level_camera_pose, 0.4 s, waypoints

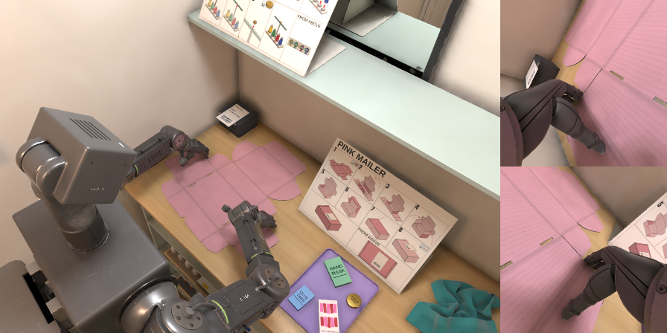R 23 1184 713, -8 99 -8, 70 11 71, 81, tips 13 -10 103, 18 90 104, 4 89 106, -11 90 102, -24 88 86. L -213 1185 1023, -19 98 9, -84 -12 -52, 81, tips 13 10 103, 17 -90 104, 4 -89 106, -11 -90 102, -24 -88 86. Base. Camera 2052, 0 77 64, 100 0 0
R506796428492599492570511571081t500500500i500500500m500500500r500500500l500500500 L447796506481598509416488448081t500500500i500500500m500500500r500500500l500500500 B500500500

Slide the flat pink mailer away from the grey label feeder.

R504796414492599491567512574081i500499500m500499500 L441796489484599502417488446081i500501500m499499500
